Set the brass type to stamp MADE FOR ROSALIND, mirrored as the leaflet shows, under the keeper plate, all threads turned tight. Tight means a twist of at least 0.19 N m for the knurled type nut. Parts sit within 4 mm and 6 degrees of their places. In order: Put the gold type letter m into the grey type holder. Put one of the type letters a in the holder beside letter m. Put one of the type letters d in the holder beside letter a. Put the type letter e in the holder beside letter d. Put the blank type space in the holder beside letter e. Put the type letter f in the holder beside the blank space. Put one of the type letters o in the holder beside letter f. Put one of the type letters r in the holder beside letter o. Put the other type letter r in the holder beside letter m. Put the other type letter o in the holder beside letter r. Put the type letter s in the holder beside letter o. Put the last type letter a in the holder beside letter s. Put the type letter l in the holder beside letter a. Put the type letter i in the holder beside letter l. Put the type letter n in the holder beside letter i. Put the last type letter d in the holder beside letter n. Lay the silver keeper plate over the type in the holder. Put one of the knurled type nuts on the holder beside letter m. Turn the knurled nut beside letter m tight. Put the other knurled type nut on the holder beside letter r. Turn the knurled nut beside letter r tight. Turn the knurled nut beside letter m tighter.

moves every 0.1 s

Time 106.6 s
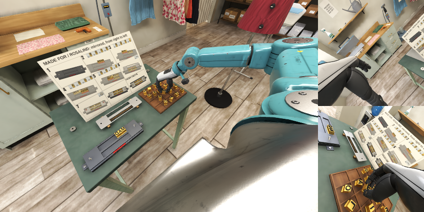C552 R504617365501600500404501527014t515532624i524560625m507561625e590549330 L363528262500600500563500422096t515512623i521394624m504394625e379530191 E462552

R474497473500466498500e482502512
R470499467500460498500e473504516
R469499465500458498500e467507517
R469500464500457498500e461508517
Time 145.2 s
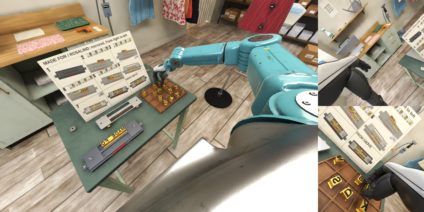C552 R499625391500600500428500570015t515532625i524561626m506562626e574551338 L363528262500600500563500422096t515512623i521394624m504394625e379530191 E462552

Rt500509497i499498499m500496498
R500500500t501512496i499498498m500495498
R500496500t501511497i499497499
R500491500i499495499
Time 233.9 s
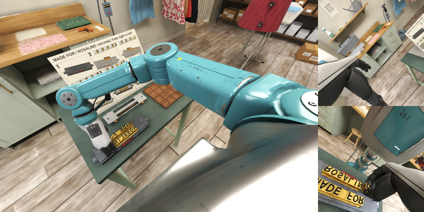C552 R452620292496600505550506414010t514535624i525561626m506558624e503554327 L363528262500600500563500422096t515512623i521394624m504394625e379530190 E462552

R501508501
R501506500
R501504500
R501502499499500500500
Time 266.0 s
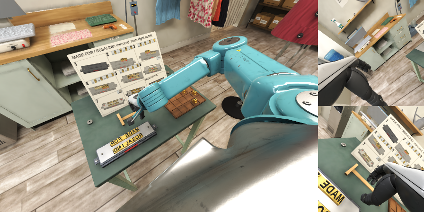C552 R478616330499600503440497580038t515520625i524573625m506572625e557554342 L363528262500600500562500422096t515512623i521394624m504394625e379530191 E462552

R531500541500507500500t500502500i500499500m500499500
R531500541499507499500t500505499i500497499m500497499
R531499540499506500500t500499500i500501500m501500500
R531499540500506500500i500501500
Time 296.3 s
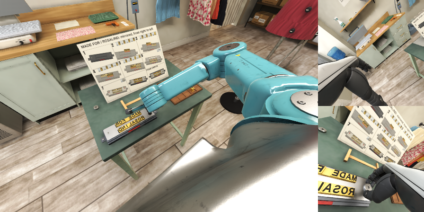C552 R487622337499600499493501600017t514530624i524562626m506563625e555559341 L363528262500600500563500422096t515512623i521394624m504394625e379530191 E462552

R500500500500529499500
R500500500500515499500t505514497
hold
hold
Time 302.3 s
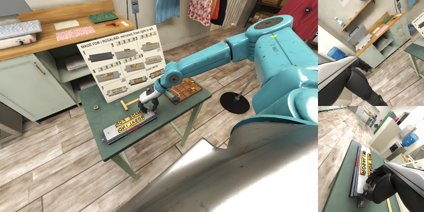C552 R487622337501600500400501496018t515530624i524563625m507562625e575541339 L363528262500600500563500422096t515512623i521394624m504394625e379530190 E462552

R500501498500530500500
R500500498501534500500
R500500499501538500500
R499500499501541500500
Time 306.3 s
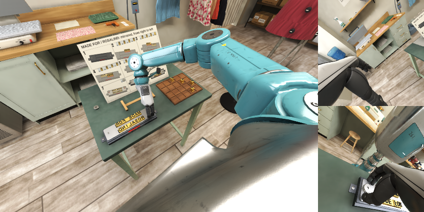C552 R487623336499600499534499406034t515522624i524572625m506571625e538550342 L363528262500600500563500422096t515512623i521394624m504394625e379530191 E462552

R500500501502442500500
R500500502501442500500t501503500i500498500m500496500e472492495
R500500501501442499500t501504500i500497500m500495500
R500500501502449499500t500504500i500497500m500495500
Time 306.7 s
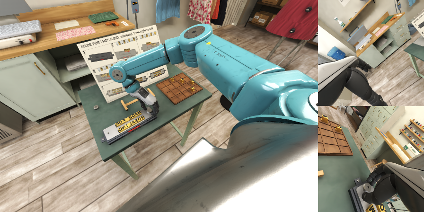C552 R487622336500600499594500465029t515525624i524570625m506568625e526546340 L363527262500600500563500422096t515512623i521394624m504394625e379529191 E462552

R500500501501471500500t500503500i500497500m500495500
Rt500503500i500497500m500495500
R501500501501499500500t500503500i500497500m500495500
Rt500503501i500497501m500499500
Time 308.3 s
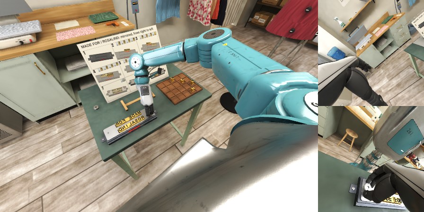C552 R487623337500600500509500400018t515529624i524563625m506562625e544550343 L363528262500600500562500422096t515512623i521394624m504394625e379530190 E462552

R500500500500544500500t501509498
R500500499500544500500t501510497m500495498
R500500499500544501500e539494496
R500500500500543501500t502509498m500496499
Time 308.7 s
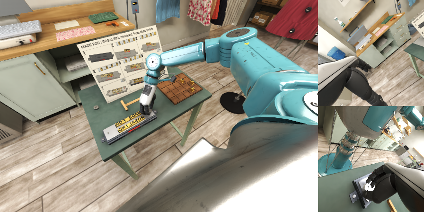C552 R487623337500600501445501416018t514529624i524562625m506562625e560548342 L363528262500600500563500422096t515512623i521394624m504394625e379530190 E462552

R500500500500544500500t502511498
R501500500500542500500t502512497i499495498m500495498
R500500500500537501500t502513496e520489494
R500500500499532501500
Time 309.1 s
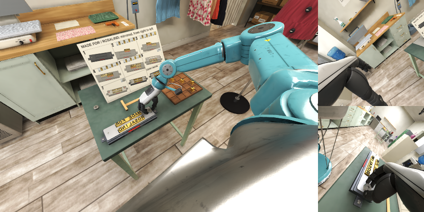C552 R487623337501600501407501463018t514530624i524563625m506562625e572544339 L363528262500600500562500422096t515512623i521394624m504394625e379529191 E462552

R500500499499529500500m500494498
R500500499500529500500
R500500499500529500500
R500500499500530500500
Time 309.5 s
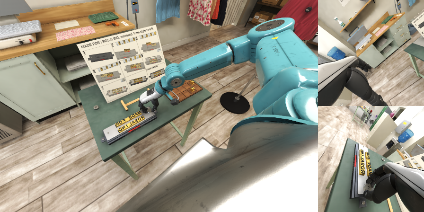C552 R487623337501600500400500505018t514530624i524563625m506562625e576543338 L363528262500600500563500422096t515512623i521394624m504394625e379530190 E462552

R500501499500534500500
R500501500500539500500
R499500500500542500500
R499500500500544500500
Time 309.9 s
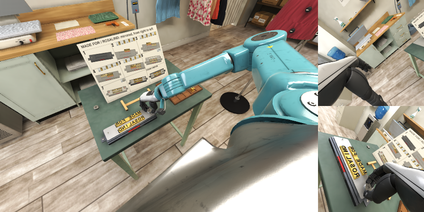C552 R487623336500600500417500556017t513530624i524563625m506562625e575550338 L363528262500600500563500422096t515512623i521394624m504394625e379530191 E462552

R499500500500545500500t504512497m500493497
R499500500500545500500e462515508
R499500500500545499500
R499500500500544499500
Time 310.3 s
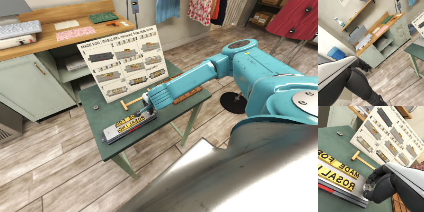C552 R487623337499600499470501595018t514530624i524562625m506562625e561557341 L363528262500600500563500422096t515512623i521394624m504394625e379530190 E462552

R499500500500540499500e461514502
R500500500501535499500
R499500500501522499500
hold
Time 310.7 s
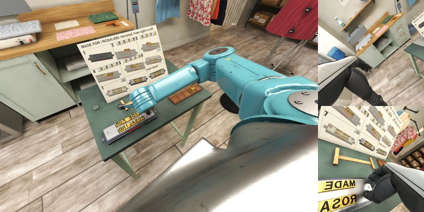C552 R487623337499600500518500598018t514530624i524562625m506562625e549562340 L363528262500600500563500422096t515512623i521394624m504394625e379530191 E462552

R500500500500502499500
hold
Rt503510497i499496499m500495498
R499500500500497499500t501504499i500499499m500498499
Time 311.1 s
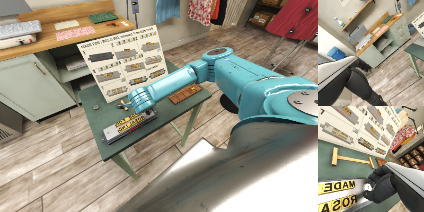C552 R487623337499600500519500598018t514530624i524563625m506562625e548562340 L363528262500600500563500422096t515512623i521394624m504394625e379530191 E462552

R499500500500492499500t500499500i500501500m500501500
R499500500499475499500t500499500i500501500m500501500
R500500500499455499500t500498500i500502500m500502500
R501500500500445500500t500498500i500502500m500502500e550478497
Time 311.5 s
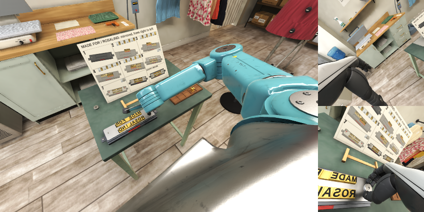C552 R487623337500600499482501598022t514527624i524564625m506565625e557559341 L363528262500600500563500422096t515512623i521394624m504394625e379530191 E462552

R501500500500443500500t500495500i500505500m500506500
R501500500500444500500t500495500i500505500m500507500
R501501500500446500500t501496500i500505501m500505500e534480491
R501501500499454500500
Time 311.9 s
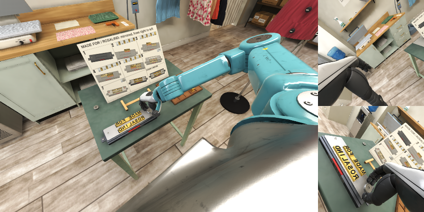C552 R487623336501600500415501553033t514523624i524570625m506571625e575550338 L363528262500600500562500422096t515512623i521394624m504394625e379530191 E462552

R501500501499463500500e506481499
R500501501499468500500
R500501501499470500500
R500501501500471500500
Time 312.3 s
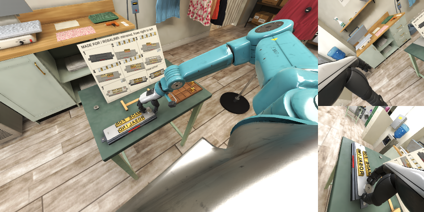C552 R487623336501600500400501504034t515522624i524571626m506572625e575542338 L363528262500600500563500422096t515512623i521394624m504394625e379530191 E462552

R500501501501473500500
R500501501500473500500e495509502
R500501500500472500500e496520501
R501501499500465499500e490524502
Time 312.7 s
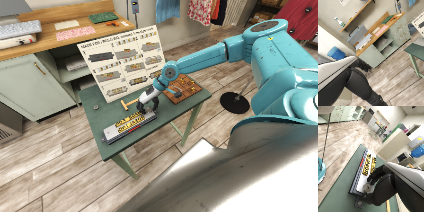C552 R487623337500600501407500464035t515522624i524571626m506572625e573544339 L363528262500600500563500422096t515512623i521394624m504394625e379530191 E462552

R501501499500455499500
R500501499499448500500t500505501i500494500m500495500
R500501499500444500500t500505500
R500500499500456500500t500505500i500494500m500495500
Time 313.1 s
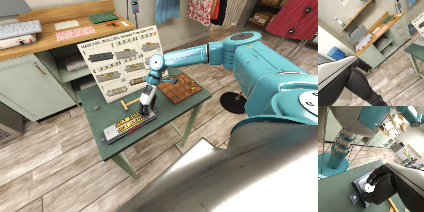C552 R487623337499600500455500411027t515525625i524567626m506568625e559551342 L363528262500600500563500422096t515512623i521394624m504394625e379530191 E462552

R500500500500478499500t500505500i500494500m500495500
Ri500494500m500495500
Rt500499500i500494500m500495500
Ri500499500m500495500
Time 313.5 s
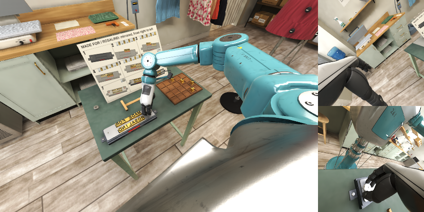C552 R487623337500600500473500404020t515527625i524562626m506563626e554552342 L363528262500600500563500422096t515512623i521394624m504394625e379530191 E462552

R500501500500507500500t500505499i499497499m500499499e505496500
R500501501500520500500t501512497i499495498m500498498
R500501501501532500500t502517496i499493498m500496498
R500501501501539500500i499492498m500495498
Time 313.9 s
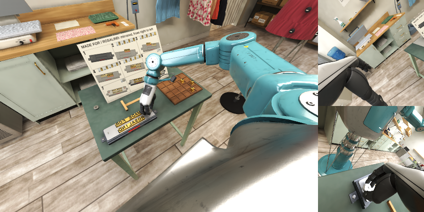C552 R487623337500600500448500415018t514529624i524561626m507562625e561551342 L363528262500600500563500422096t515512623i521394624m504394625e379530191 E462552

R500501500500542500500m499494498
R500501500500543500500i498492497e529490493
R501501501500540500500t503514496
R501501501500536500500
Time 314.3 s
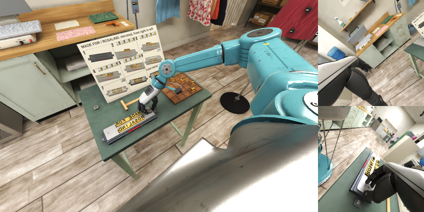C552 R487622337501600501408501461017t514529624i524561626m506562625e573547339 L363528262500600500563500422096t515512623i521394624m504394625e379530191 E462552

R501501500500533500500
R501501500500532500500
R500501500500532500500
R500501499500533500500
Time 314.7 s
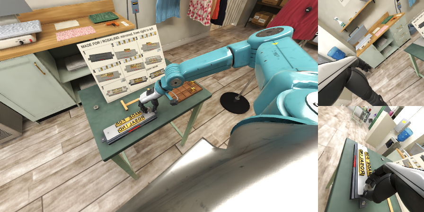C552 R487623337501600500400501508017t514529624i524561625m506562625e578547337 L363528262500600500563500422096t515512623i521394624m504394625e379530191 E462552

R501501499500537500500
R500501500500541500500
R500501500500544500500
R500500500500544500500
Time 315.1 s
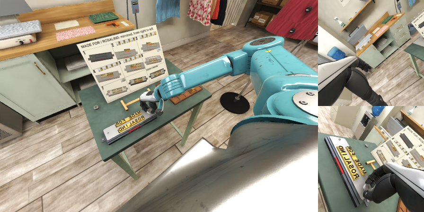C552 R487623337500600500421500562017t514529624i524561625m506562625e575553337 L363528262500600500563500422096t515512623i521394624m504394625e379530191 E462552

R500500500500544500500
R500500500500544499500e462517507
R500500500500544499500t506513497m500493497
R501501500501542499500
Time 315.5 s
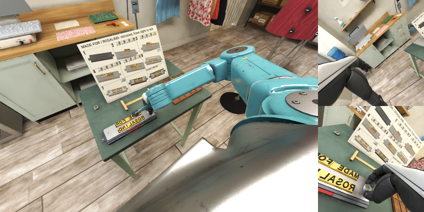C552 R487623337499600499474501597017t514529624i524561625m506562625e561561339 L363528262500600500563500422096t515512623i521394624m504394625e379530191 E462552

R501501500500538499500e463515500
R501500499500532499500
R501500499500518499500
R501500499500506499500
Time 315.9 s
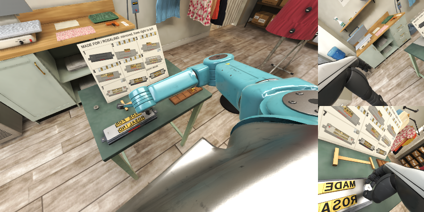C552 R487623337499600500518500598017t515530624i524561625m506562625e550566339 L363528262500600500563500422096t515512623i521394624m504394625e379530190 E462552

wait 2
Rt502509498i499495499m500495498
Rt501503500i500498500m500499500
R500499500t500499500i500501500m500501500
R500499500t500499500m500501500
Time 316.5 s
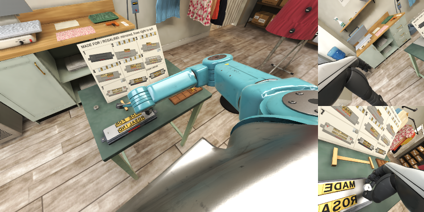C552 R487623337500600500519500598019t515529625i525562626m506564626e549566339 L363528262500600500563500422096t515512623i521394624m504394625e379530191 E462552

R500496500t500498499i499502499m500502499
R500492500t500498500i500502500m500502500
R500486500t500494500i500508500m500506500e498489504
R499483500i500508500m500506500e496482506
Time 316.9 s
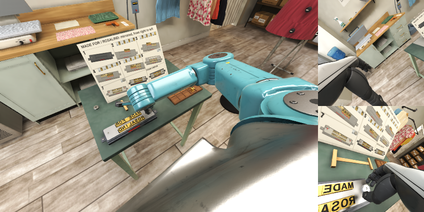C552 R487619337500600500519500598026t515526624i525566626m506567625e549564340 L363528262500600500563500422096t515512623i521394624m504394625e379530191 E462552

R493488501500497500500e493481505
R485495502500492500500i499502500e489484504
R471499504500486500500e484489503
R459500506500480500500e479493501
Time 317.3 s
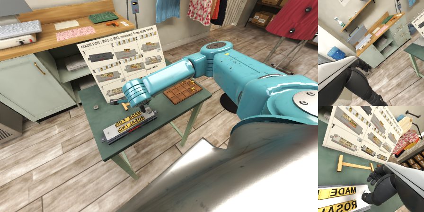C552 R480616337500600500508500600034t515522624i524571626m506571625e544557342 L363528262500600500563500422096t515512623i521394624m504394625e379530191 E462552

R452499507500477500500e477494499
R450500507500475500500
R449500507500475500500
R449500507500475501500
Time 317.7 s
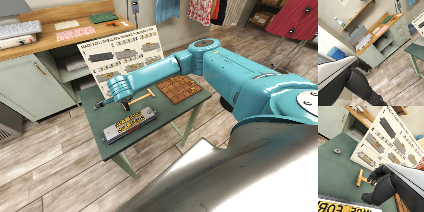C552 R459616340501600500472501596035t515522624i524571626m506571625e534555341 L363528262500600500563500422096t515512623i521394624m504394625e379530191 E462552

R448499507500475501500
R449500507500475501500
R449500507500474501500
R449500507500475501500
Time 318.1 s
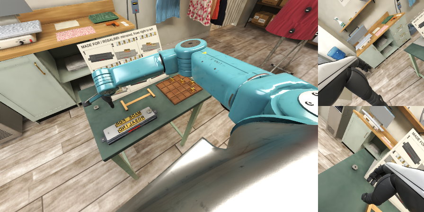C552 R437616343501600500439501579035t515522624i524571626m506571625e523555338 L363528262500600500563500422096t515512623i521394624m504394625e379530191 E462552

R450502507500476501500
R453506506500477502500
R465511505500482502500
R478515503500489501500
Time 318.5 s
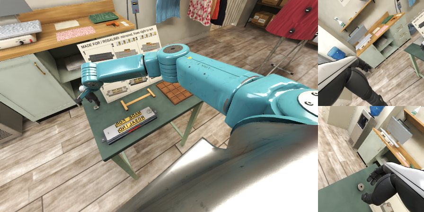C552 R418618345501600500417501556035t515522624i524571626m506571625e510556331 L363528262500600500563500422096t515512623i521394624m504394625e379530191 E462552

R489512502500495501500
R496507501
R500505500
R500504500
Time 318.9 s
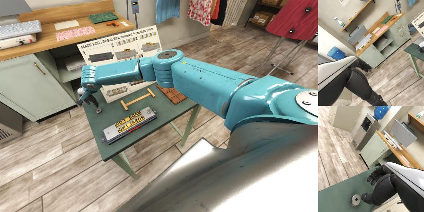C552 R415622345500600500414500552035t515522624i524571626m506571625e507559329 L363528262500600500563500422096t515512623i521394624m504394625e379530191 E462552

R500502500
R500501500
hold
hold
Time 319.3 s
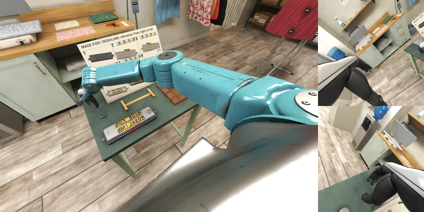C552 R415623345500600500415500552035t515522624i524571626m506571625e507559329 L363528262500600500563500422096t515512623i521394624m504394625e379530191 E462552

hold
R500496500
R500492500
R500486500
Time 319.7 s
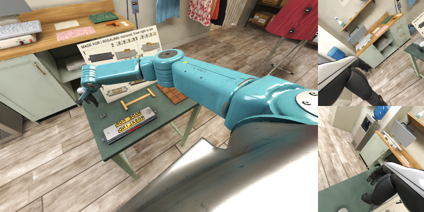C552 R415621345500600500415500552035t515522624i524571626m506571625e507558329 L363528262500600500563500422096t515512623i521394624m504394625e379530190 E462552

R500483499500498500500
R502487497500494500500e504490506
R505494495500489500500
R510499492500478499500
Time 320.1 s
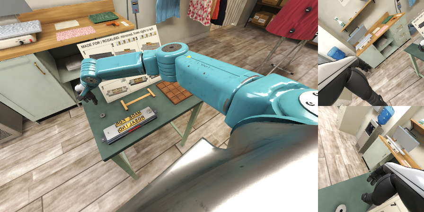C552 R416616344500600500408500540035t515522624i524571626m506571625e510555332 L363528262500600500563500422096t515512623i521394624m504394625e379530191 E462552

R513500487500468500500
R516500485500462500500
R517501484500460500500
R516503484500461500500
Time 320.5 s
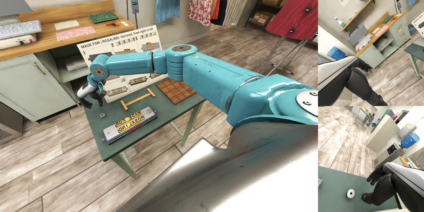C552 R423616337500600501401500485035t515522624i524571626m506571625e517557335 L363528262500600500562500422096t515512623i521394624m504394625e379530191 E462552

R515507485499464500500
R511512489499473500500
R507515493499483500500
R504511497500492499500
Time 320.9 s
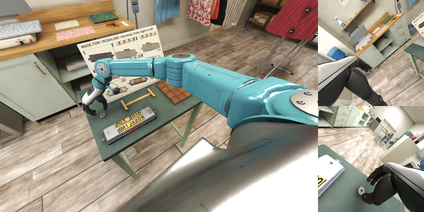C552 R428621333500600500412500452035t515522624i524571626m506571625e517562333 L363528262500600500563500422096t515512623i521394624m504394625e379530191 E462552

R501506499
R500504499500499500500
R500504500
hold
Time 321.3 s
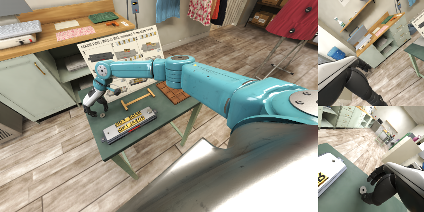C552 R428623333500600500413500451035t515522624i524571626m506571625e516563332 L363528262500600500563500422096t515512623i521394624m504394625e379530191 E462552

R500501500
hold
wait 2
R500505500
R500509500
